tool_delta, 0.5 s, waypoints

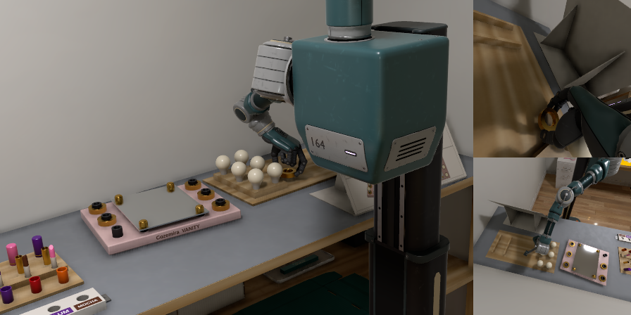R 110 638 1716, 0 100 0, 95 0 -30, 41, tips 15 16 125, 23 72 126, 6 72 125, -10 40 62, -21 40 56. Base. Camera 677, -2 32 95, 100 7 0

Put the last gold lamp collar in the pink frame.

R453468412500500474485t501512499i499492499m500494498r500501495l500501496 B500500500
